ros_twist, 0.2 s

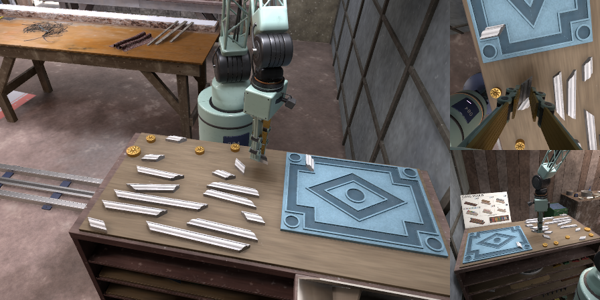R 514 -50 101, -1 -3 -100, 70 -71 2, 24. Base. Camera 1277 -378 786, -74 21 -64, 26 96 1

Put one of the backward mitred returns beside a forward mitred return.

twist: {linear: {x: 0.056, y: 0.227, z: 0.000}, angular: {x: -0.01, y: -0.02, z: 0.54}}
gripper: {position: 0.015}
cmd_vel: {linear: {x: 0.000, y: 0.000}, angular: {z: 0.00}}
